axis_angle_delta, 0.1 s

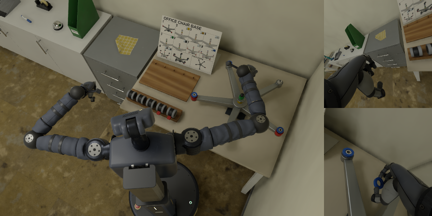R 534 -597 901, 0 0 -100, 75 -67 0, 18, tips 17 24 106, 17 69 108, 6 45 63, -10 43 56, -22 42 51. L 460 309 992, 0 0 -100, -100 4 0, 28, tips 16 -17 107, 16 -77 107, 6 -43 74, -10 -40 66, -21 -39 60. Base. Camera -367 -190 2300, 47 7 -88, -5 -99 -11

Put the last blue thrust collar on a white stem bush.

right position: -1.4 -6.2 0.8; rotation: 0.00 0.00 -1.00 7.0; gripper: 0.3; thumb: 0.0 0.2 -0.1; index: 0.1 -0.6 -0.3; middle: 0.0 0.0 0.0; ring: 0.0 0.0 0.0; little: 0.0 0.0 0.0
left position: 0.0 0.0 0.0; gripper: 2.8; thumb: -0.1 0.1 0.0; index: 0.0 0.0 0.0; middle: 0.0 0.0 -0.1; ring: 0.0 0.0 0.0; little: 0.0 0.0 0.0
base: 0.0 0.0 0.0
